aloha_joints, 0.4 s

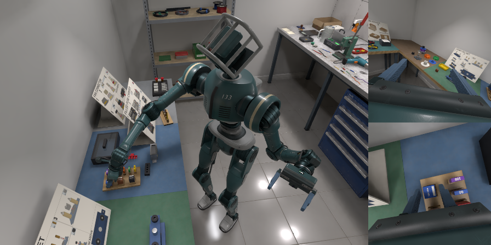R joints 65 14 -69 44 -143 69 66, 683 -220 50, 40 -24 -88, -53 -85 0, 46. L joints -23 6 78 140 -94 63 -31, 272 482 311, 99 11 -7, 11 -99 5, 110. Torso joints 483. Base. Camera 799 581 1029, -48 -59 -65, -76 65 -4
[-0.405, 0.099, 1.362, 2.448, -1.632, 1.100, -0.538, 1.00, 1.128, 0.251, -1.199, 0.771, -2.489, 1.200, 1.146, 0.42, 0.483, 0.000, 0.000, 0.000]

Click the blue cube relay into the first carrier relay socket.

[-0.405, 0.099, 1.362, 2.449, -1.632, 1.100, -0.538, 1.00, 1.128, 0.251, -1.199, 0.772, -2.488, 1.200, 1.146, 0.17, 0.483, 0.000, 0.000, 0.000]
